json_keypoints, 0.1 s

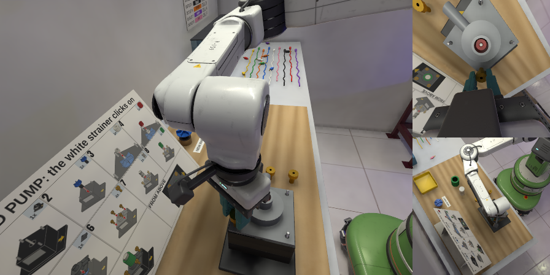R 714 241 141, 0 0 -100, -78 63 0, 24. Base. Camera 691 446 494, 23 -74 -63, -97 -21 -10
{"arm": {"points": [714.3, 241.5, 260.6, 731.3, 227.3, 140.6, 696.8, 255.1, 140.6]}, "base": [0.0, 0.0, 0.000]}

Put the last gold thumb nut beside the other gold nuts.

{"arm": {"points": [714.3, 241.6, 261.7, 729.9, 238.4, 141.7, 698.7, 244.0, 141.7]}}
